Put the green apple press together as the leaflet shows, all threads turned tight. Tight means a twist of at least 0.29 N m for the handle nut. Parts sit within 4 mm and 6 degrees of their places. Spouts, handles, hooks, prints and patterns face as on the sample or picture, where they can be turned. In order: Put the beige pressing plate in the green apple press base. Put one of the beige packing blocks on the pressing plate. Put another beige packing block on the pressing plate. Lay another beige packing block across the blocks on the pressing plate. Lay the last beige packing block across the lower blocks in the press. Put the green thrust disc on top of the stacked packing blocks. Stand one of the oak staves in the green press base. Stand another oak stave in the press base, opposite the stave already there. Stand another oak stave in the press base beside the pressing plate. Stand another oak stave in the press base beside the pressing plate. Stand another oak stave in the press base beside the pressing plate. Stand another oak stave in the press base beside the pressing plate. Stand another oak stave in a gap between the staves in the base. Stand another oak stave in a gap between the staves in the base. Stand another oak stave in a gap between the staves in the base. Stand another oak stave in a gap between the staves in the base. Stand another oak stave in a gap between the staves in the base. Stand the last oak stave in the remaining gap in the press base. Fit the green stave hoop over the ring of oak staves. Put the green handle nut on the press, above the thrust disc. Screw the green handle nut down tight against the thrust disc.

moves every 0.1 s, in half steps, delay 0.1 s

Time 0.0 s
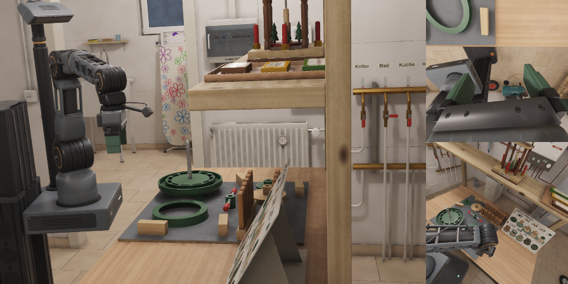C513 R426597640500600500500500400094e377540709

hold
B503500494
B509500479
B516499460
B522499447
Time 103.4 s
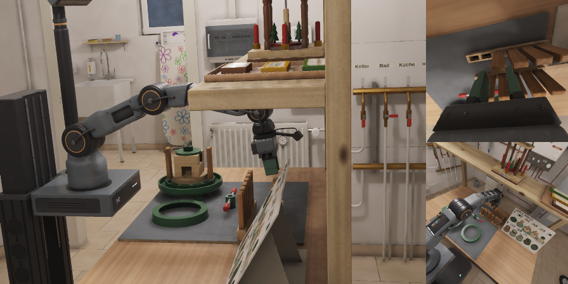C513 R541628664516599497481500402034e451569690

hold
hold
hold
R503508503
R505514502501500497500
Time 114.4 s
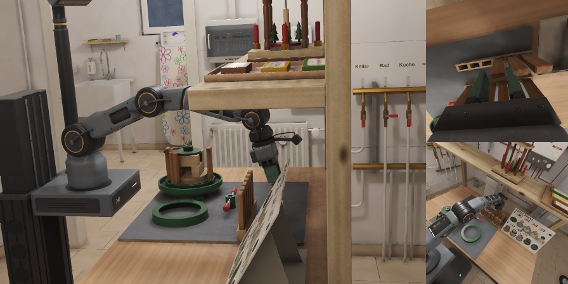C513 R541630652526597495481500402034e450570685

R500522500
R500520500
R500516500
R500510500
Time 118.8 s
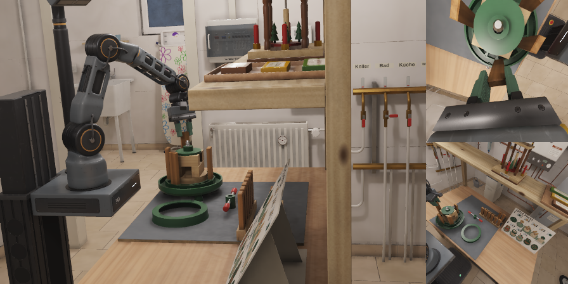C513 R465617764510597476406501466030e405529729

hold
hold
hold
R499506496
R495512493499500498500
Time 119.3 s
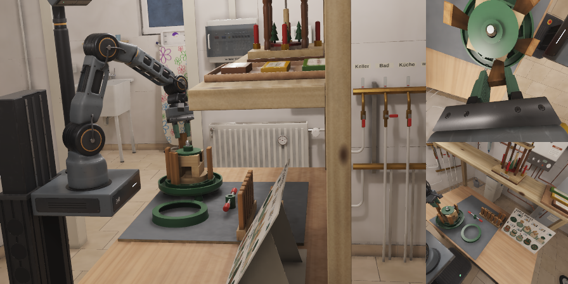C513 R464618763509597476406501467030e403528727

R496518495
R497520499
R500522500
R500522500
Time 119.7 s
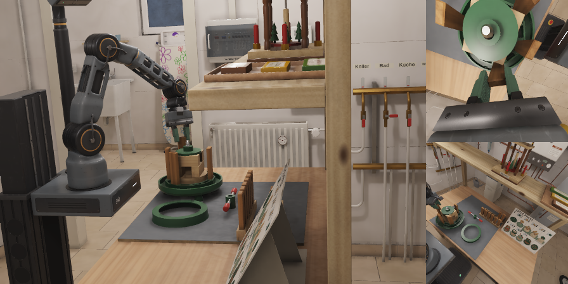C513 R463622762510597476406502467030e404529728

R500520500
R500520500
R500518500
R500514500
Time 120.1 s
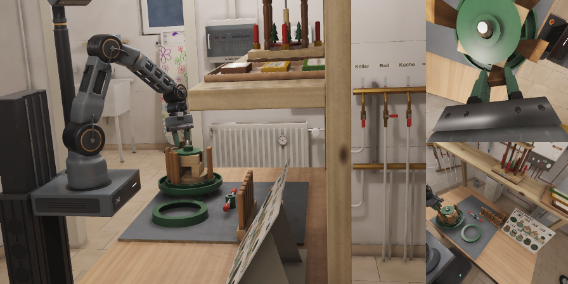C513 R463626762510597476406501467030e406530730

hold
hold
R500502500500500500510
hold
hold
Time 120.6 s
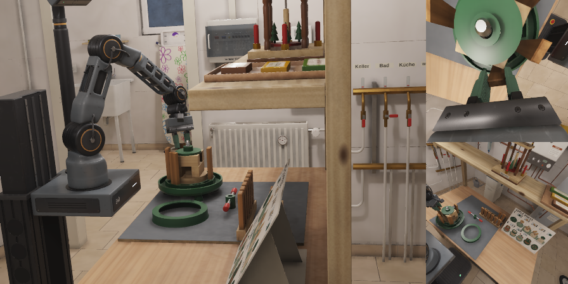C513 R463627762510597476406502467030e406530730

hold
hold
R499500498
R499498498
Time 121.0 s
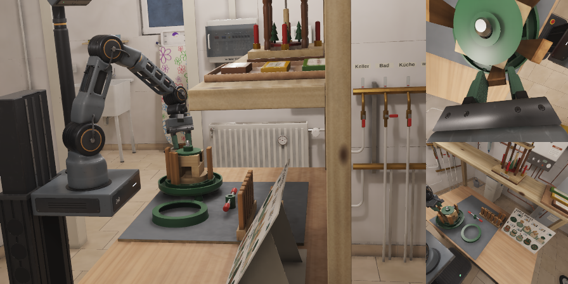C513 R463628762510597476406502467040e406530730

R500484500
R502468499
R504452494502496499500
R509446484500492500500
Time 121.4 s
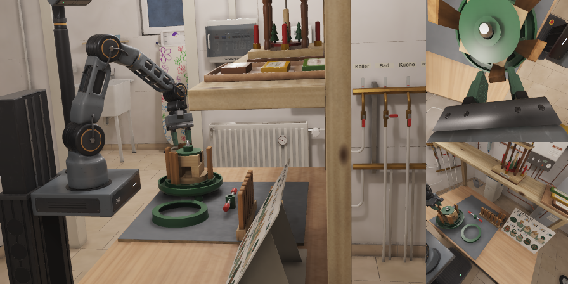C513 R463623762510597476406502467040e405529729

R522452461500488500500
R540462438500484500494
R550470417500480500500
R553476410498478501500
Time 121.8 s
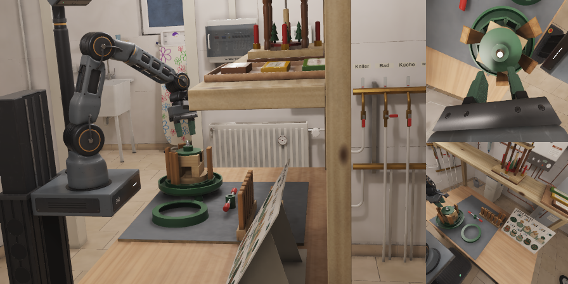C513 R470614752513597478410502457040e401527723

R555488407498476501500
R558500406500476500500
R558510406500478500500
R556514406500478500500
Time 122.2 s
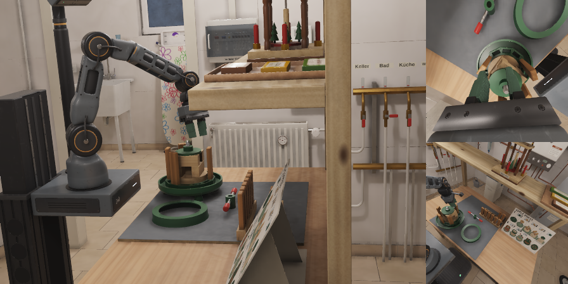C513 R481612732516597480418501442034e402527718

R556516406498478501500
R558518404497478499500
R558518406499478498500
R556518406499478498500
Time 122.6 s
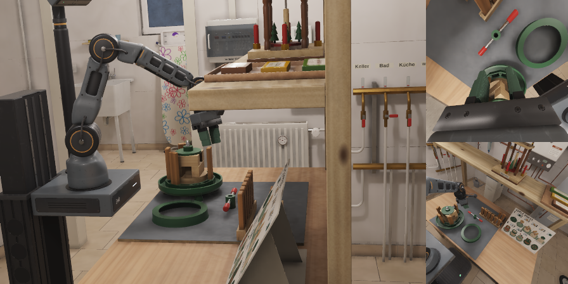C513 R494615712519597482429501430034e409529714

R556518406500478500500
R556518406500478500500
R558518406500478500500
R556516406499478498500
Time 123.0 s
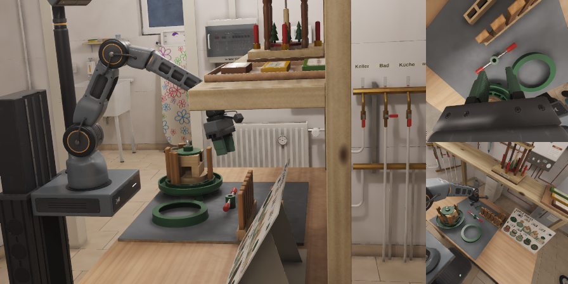C513 R506619692521597486441501419034e419533708

R556516406499478498500
R556518406497478499500
R556518406498478501500
R556518406500478500500
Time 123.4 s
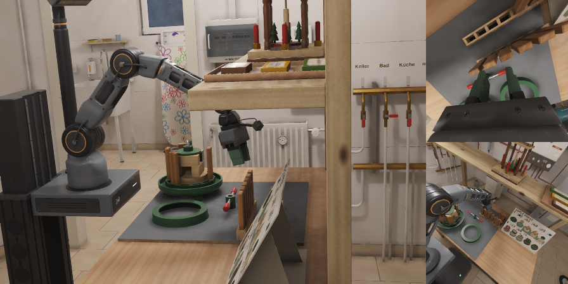C513 R518622672523597489455500411034e430541699

R556518406499478498500
R557518408499478498500
R556518411500478500500
R550516419500480500500
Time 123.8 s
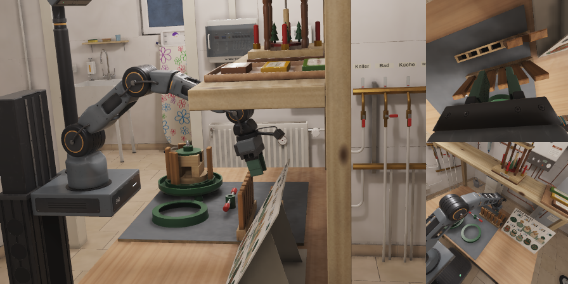C513 R530625653525597493470500404034e441554688

R537512436499484498500
R524508460499490498500
R513504483
hold
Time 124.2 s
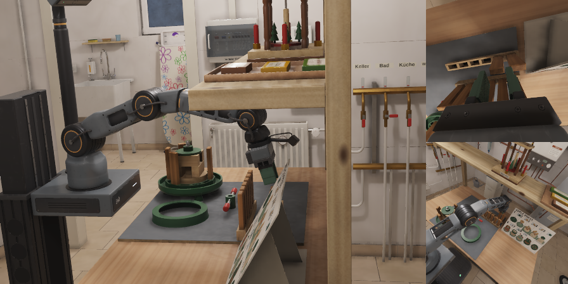C513 R537627641525597496480501402034e448572679

hold
hold
R505506502
R508514504
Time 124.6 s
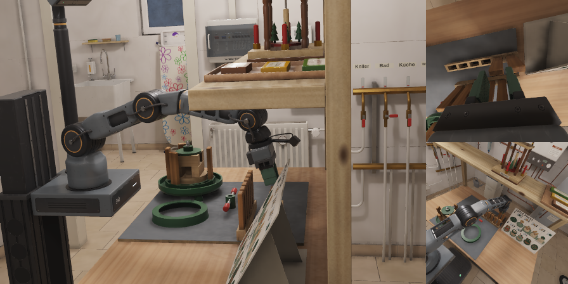C513 R538627641526597495480500402034e449573679

R505520502498500501500
R501522502
R498522501
R500522500
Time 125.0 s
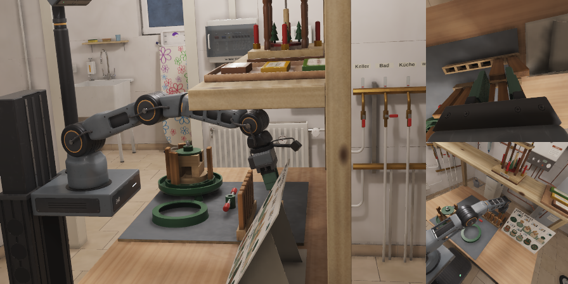C513 R538632641525597495480500402034e450575679

R500520500
R500516500
R500508500
hold
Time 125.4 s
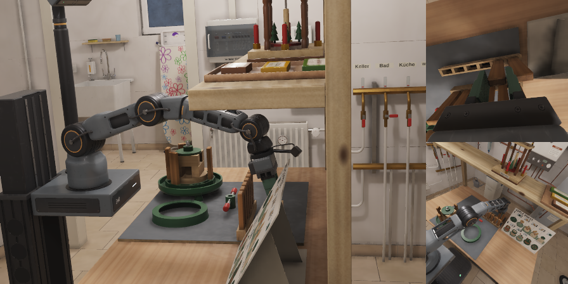C513 R539636641525597495480500402034e450576679

R500500500500500500486
hold
hold
hold
R500498500
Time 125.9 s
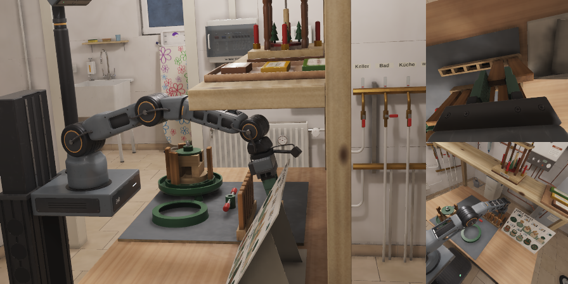C513 R539636641525597495480500402030e450576679

R500484500
R500466500
R500448500500496500500
R501440502500490500500
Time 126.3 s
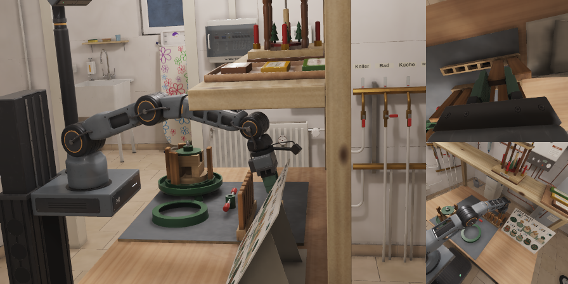C513 R539632641525597495480500402030e450575679

R501438510500480500500
R501442521500470500500
R500452538500462500500
R502466554500460500500
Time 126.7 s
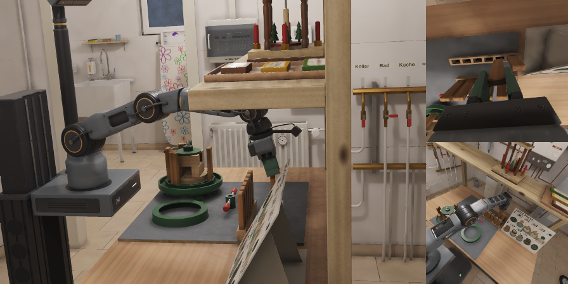C513 R539620643526597498494499400030e449573680

R501486570500462500500
R501500582500462500500
R501506589500462500500
R502506590501460502500
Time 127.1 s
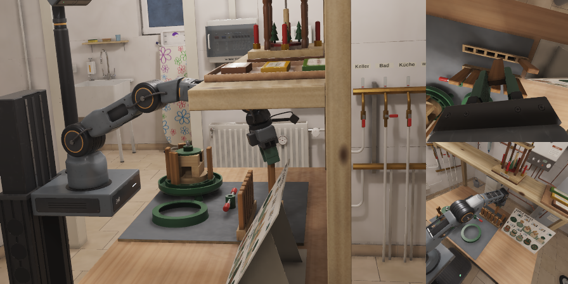C513 R539616657526597505523499403030e447565685

R502508590501460502500
R499508589500460500500
R497508588502462499500
R493506585502462499500
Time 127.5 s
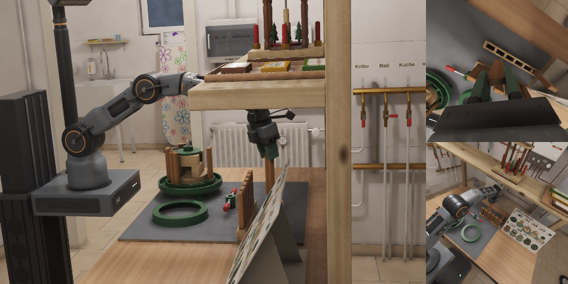C513 R539618677522597512550499414030e447560693

R487506579500462500500
R477504574500462500500
R466502567500462500500
R458502561501460502500
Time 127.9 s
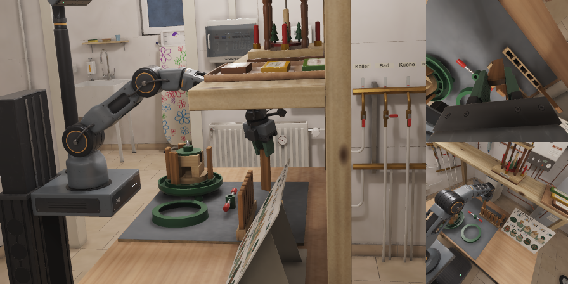C513 R536619694518597518572499431030e445555699

R447500554501460502500
R437500549500462500500
R428498542500462500500
R423496540501462502500
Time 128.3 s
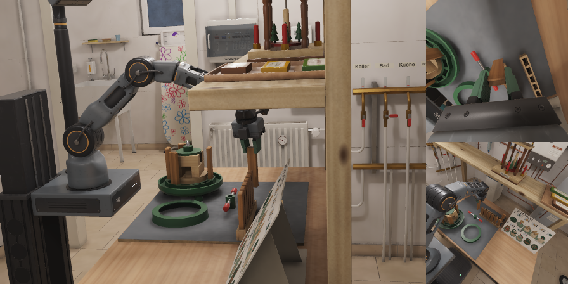C513 R525620706513597522589499455030e438547704

R420496538501462502500
R417496535500462500500
R417496535500460500500
R417496535501460502500
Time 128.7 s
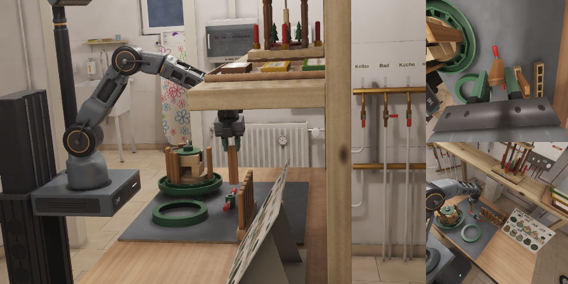C513 R507619714506597525598499481030e427538707

R417496535501460502500
R417496535501462502500
R419496534500462500500
R424496533500464500500
